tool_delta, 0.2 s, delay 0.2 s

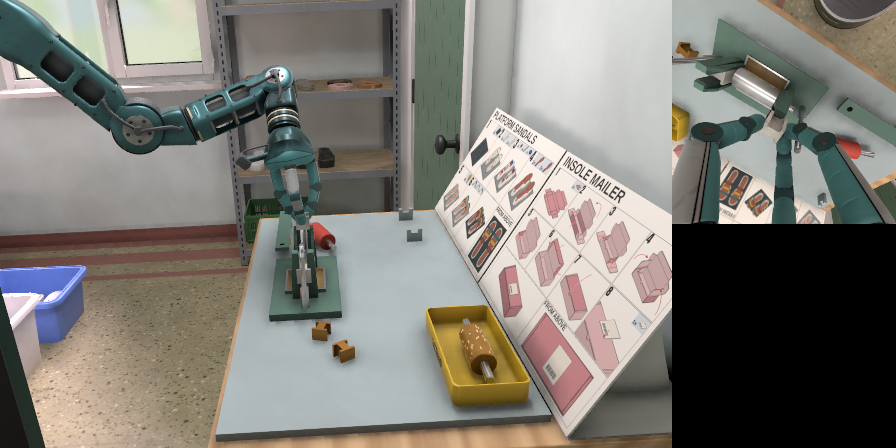R -79 380 1022, 15 98 -13, -2 14 99, 15, tips 0 -34 152, 6 3 154, -6 3 154. Base. Camera 1413, -1 37 93, 100 4 0

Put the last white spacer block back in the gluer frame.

R500500503500500500498t500507498i486492491m513492492 B500500500
